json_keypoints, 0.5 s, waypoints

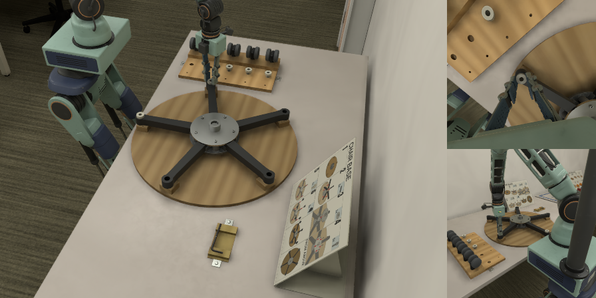R 454 57 74, 0 0 -100, 92 -39 0, 24. Base. Camera 848 -1335 1116, -17 69 -70, 97 25 1
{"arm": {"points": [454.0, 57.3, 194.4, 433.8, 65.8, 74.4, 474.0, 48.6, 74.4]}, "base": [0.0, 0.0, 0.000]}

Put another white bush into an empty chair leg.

{"arm": {"points": [454.0, 57.4, 194.4, 426.8, 68.8, 74.4, 481.0, 45.7, 74.4]}}
